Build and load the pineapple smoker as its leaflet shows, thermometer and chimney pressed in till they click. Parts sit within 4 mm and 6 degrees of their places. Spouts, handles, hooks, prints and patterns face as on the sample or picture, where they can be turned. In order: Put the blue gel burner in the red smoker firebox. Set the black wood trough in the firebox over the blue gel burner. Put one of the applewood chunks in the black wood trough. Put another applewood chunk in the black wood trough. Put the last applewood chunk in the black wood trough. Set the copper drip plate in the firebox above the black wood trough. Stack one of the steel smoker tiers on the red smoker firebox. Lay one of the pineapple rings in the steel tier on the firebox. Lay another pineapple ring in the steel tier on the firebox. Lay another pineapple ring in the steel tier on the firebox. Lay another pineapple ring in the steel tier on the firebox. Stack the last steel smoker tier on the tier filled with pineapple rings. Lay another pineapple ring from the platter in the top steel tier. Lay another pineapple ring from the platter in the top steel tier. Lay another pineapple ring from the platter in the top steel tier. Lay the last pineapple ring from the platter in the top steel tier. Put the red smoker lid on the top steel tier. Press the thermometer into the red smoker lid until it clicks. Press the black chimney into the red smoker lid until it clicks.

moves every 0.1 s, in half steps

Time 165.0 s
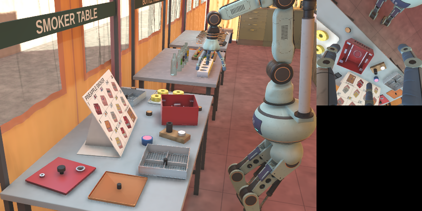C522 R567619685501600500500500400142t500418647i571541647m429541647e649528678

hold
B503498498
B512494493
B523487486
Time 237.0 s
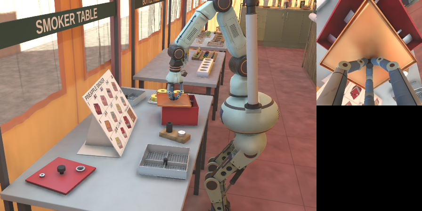C522 R520663684500600500526500403011t500488646i511507647m487508647e577537704

R514498513498500499500
R526498528496500498500
R532496535496500498500
R530496535496500498500
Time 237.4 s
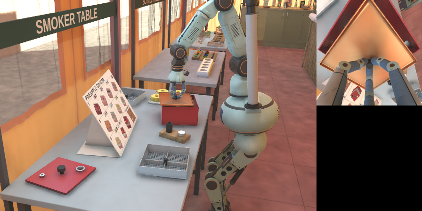C522 R525663689501600498526498403011t500488646i511507647m487508647e580535706

R524498527
R519500520499500497500
R510508512
R503520504
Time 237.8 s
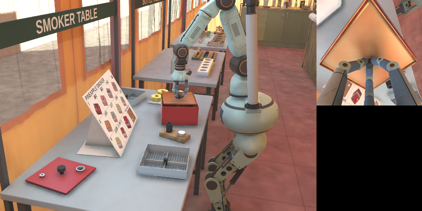C522 R529665694502600496526496404011t500488646i511507647m487508647e582534708

R500532500
R500538500
R500534500
R500524500
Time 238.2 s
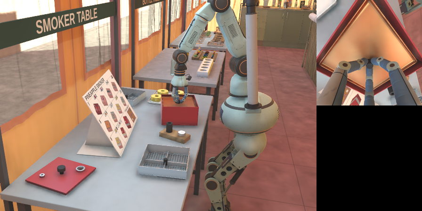C522 R529673694502600497526496404011t500488646i511507647m487508647e575538707

R502512501
R502504501
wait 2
R500502500t500507496i489495494m511495494
R500504500t500501500i499500500m501500500
R500502500t500498500i502501500m498501500
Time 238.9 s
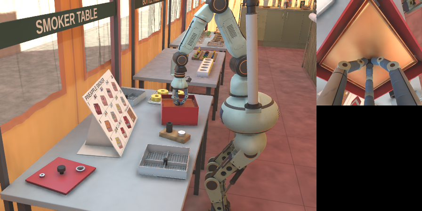C522 R529675694502600497526496404013t500487646i512507647m485509647e573538706

R500498500t500496500i503502500m497502500
R500492500t500489499i510505499m492505499
R500482500t500480500i518510499m483509499
R500462500t500484501i514508500m488507500
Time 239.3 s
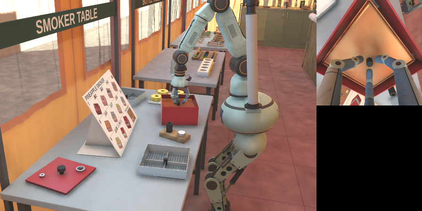C522 R529672694502600497526496404041t500472646i524514647m474515646e575538707

R495444506i508505500m493504500
R467448531500504500500
R435462560500508500500
R415482579500512500500
